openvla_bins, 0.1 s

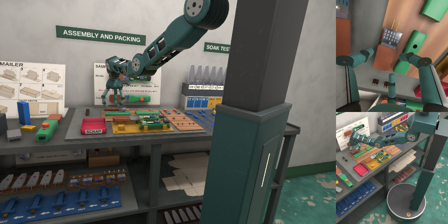R -308 -44 1157, -8 96 26, 15 27 -95, 72, tips 0 -56 152, 24 14 153, -42 24 153. Base. Camera 357, 8 -96 -27

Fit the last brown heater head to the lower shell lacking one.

128 128 128 128 128 128 124 128 128 128 128 128 128 128 128 128 128 128 128
